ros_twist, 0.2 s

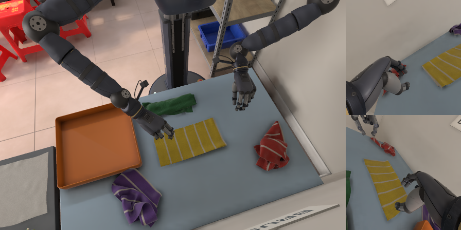R 516 -236 90, 19 20 -96, 73 63 28, 55, tips 15 11 124, 24 82 125, 6 81 125, -10 41 66, -22 39 60. L 496 92 105, 43 -17 -89, -90 5 -44, 25, tips 15 -26 124, 24 -67 126, 6 -67 126, -10 -40 66, -21 -39 60. Base. Camera 829 -262 847, -44 10 -89, 28 96 -3

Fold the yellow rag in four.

right_twist: {linear: {x: 0.035, y: 0.050, z: 0.001}, angular: {x: -0.22, y: 0.12, z: 0.65}}
right_gripper: {position: 0.055}
right_thumb: {thumb_x: 0.000, thumb_y: 0.000, thumb_z: 0.000}
right_index: {index_x: 0.000, index_y: 0.000, index_z: 0.000}
right_middle: {middle_x: 0.000, middle_y: 0.000, middle_z: 0.000}
right_ring: {ring_x: 0.000, ring_y: 0.000, ring_z: 0.000}
right_little: {little_x: 0.000, little_y: 0.000, little_z: 0.000}
left_twist: {linear: {x: 0.012, y: 0.037, z: 0.030}, angular: {x: 0.15, y: 0.03, z: -0.07}}
left_gripper: {position: 0.025}
left_thumb: {thumb_x: 0.000, thumb_y: 0.000, thumb_z: 0.000}
left_index: {index_x: 0.000, index_y: 0.000, index_z: 0.000}
left_middle: {middle_x: 0.000, middle_y: 0.000, middle_z: 0.000}
left_ring: {ring_x: 0.000, ring_y: 0.000, ring_z: 0.000}
left_little: {little_x: 0.000, little_y: 0.000, little_z: 0.000}
cmd_vel: {linear: {x: 0.000, y: 0.000}, angular: {z: 0.00}}
